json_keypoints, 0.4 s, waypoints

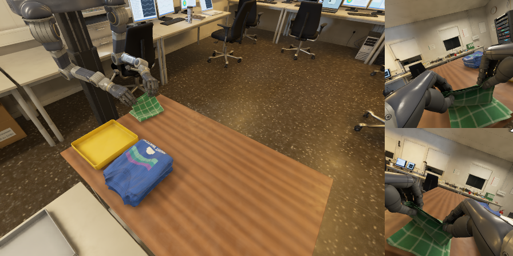R 460 -39 884, 50 35 -79, 86 -8 51, 0, tips 15 39 126, 22 50 126, 4 50 126, -12 45 121, -28 49 109. L 471 61 884, 43 -43 -79, -86 8 -50, 0, tips 16 -42 122, 22 -56 125, 4 -56 124, -13 -52 122, -28 -54 109. Base. Camera 1293 -529 1514, -46 57 -68, 77 64 1
{"right": {"points": [400.1, -81.1, 979.4, 451.4, -38.6, 879.1, 468.6, -40.2, 889.2], "thumb": [14.9, 38.9, 125.7], "index": [22.2, 50.4, 125.6], "middle": [4.1, 50.2, 126.1], "ring": [-12.3, 44.9, 121.1], "little": [-27.8, 49.2, 108.7]}, "left": {"points": [419.8, 112.8, 979.0, 462.4, 61.4, 878.8, 479.6, 59.9, 888.8], "thumb": [16.1, -41.6, 122.4], "index": [21.6, -55.7, 124.8], "middle": [4.0, -55.8, 123.8], "ring": [-12.7, -52.3, 122.0], "little": [-27.6, -53.9, 109.5]}, "base": [0.0, 0.0, 0.000]}

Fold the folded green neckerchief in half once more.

{"right": {"points": [388.8, -79.9, 963.4, 442.6, -37.5, 864.3, 459.5, -39.2, 874.8], "thumb": [17.2, 62.3, 116.9], "index": [20.2, 39.8, 121.1], "middle": [4.7, 44.1, 123.3], "ring": [-12.2, 44.7, 121.0]}, "left": {"points": [409.0, 114.9, 963.1, 454.2, 63.0, 864.2, 471.1, 61.5, 874.8], "thumb": [16.7, -52.3, 118.3], "index": [20.7, -47.5, 121.7], "middle": [4.1, -54.4, 123.0], "ring": [-12.7, -52.1, 122.0], "little": [-27.4, -54.7, 109.5]}}
